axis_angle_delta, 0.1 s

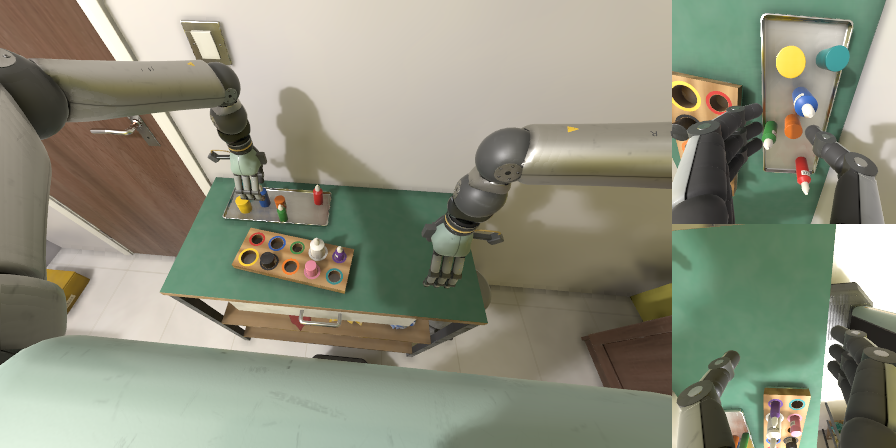R 415 -205 941, -1 0 -100, -100 0 1, 105, tips 0 -62 145, 23 60 147, 0 60 147, -23 60 147. L 615 286 926, 0 -1 -100, 100 -2 0, 49, tips 0 34 145, 23 -33 147, 0 -33 147, -23 -33 146. Base. Head 5 56. Camera 127 6 1492, 55 5 -83, 9 -100 0

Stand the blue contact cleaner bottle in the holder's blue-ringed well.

right position: 0.0 0.0 0.0; rotation: 0.85 0.53 -0.05 0.1; gripper: 10.6; thumb: 0.0 0.0 0.0; index: 0.0 0.0 0.0; middle: 0.0 0.0 0.0; ring: 0.0 0.0 0.0
left position: 2.7 0.9 -0.2; rotation: 0.36 -0.92 0.15 0.3; gripper: 4.9; thumb: 0.0 0.0 0.0; middle: 0.0 -0.1 0.0; ring: 0.0 0.0 0.0
base: 0.0 0.0 0.0
